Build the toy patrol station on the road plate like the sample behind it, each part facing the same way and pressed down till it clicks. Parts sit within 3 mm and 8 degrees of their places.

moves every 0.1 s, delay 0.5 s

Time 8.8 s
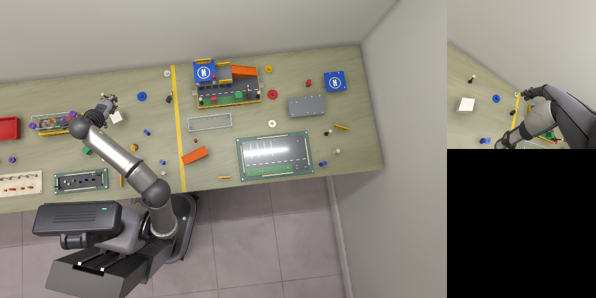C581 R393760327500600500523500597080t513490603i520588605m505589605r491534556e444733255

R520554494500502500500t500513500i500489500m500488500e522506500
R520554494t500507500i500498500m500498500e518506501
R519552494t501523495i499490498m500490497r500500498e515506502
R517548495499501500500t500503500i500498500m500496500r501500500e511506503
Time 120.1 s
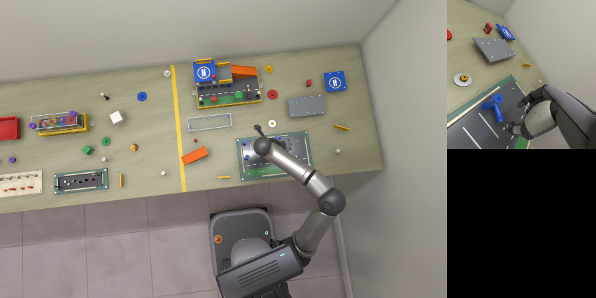C581 R555808304500600500599500514019t513517604i513561605m505536562r492533555e584748248

R500512501500507500500e489502503
R499509500e492501502
R499505499
R499502499
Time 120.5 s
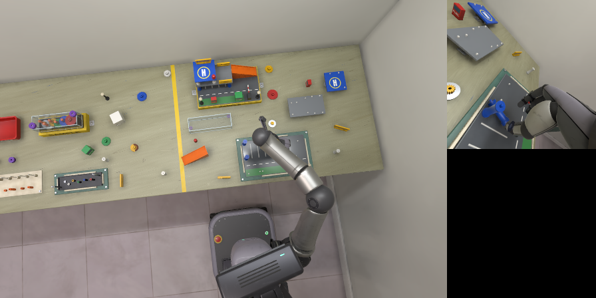C581 R555811305500600499599500486020t513516605i513562605m505536563r492534556e574747250

hold
hold
hold
hold
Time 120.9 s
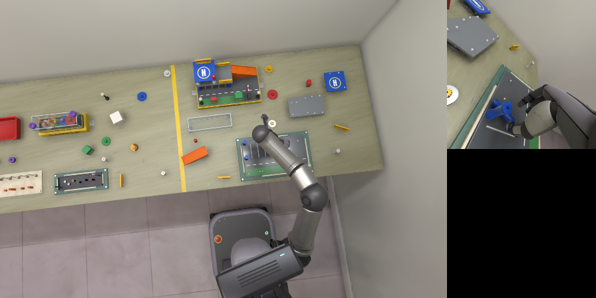C581 R555815306500600499597500477020t513516605i513562605m505536563r492534556e570747251

hold
R500498499
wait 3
R499506499501500499500
R498512499
R498517499
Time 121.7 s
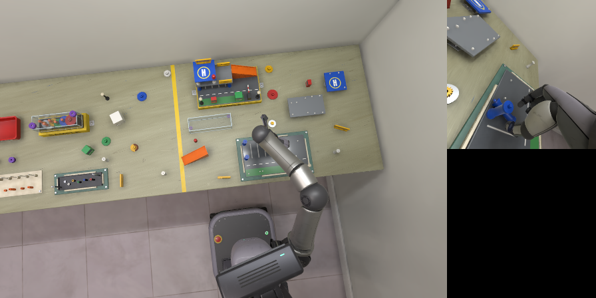C581 R555816306500600499597500477020t513516605i513562605m505536563r492534556e570747251

R499516499
R500511499
hold
hold
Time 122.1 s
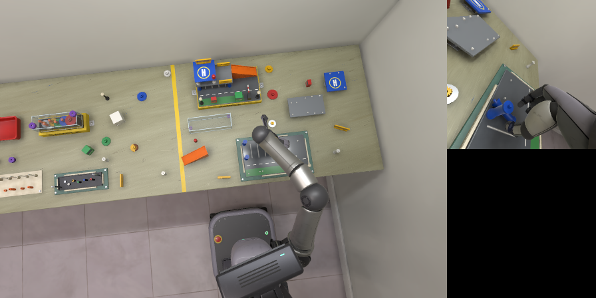C581 R555817306500600500597500477020t513516605i513562605m505536563r492534556e570747251

Rt500505500i500497500
Rt500506500i500496500
Ri500496500
Rt500505500i500496500
